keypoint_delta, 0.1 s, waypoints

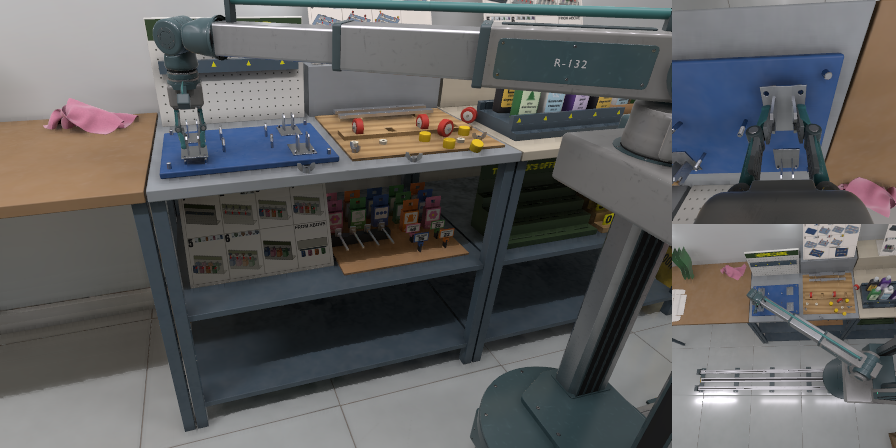R -328 335 991, -2 100 6, -96 0 -29, 28. Base. Camera 1202, 1 49 87, 100 -1 0

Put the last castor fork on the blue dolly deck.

R500500500473500492527500508
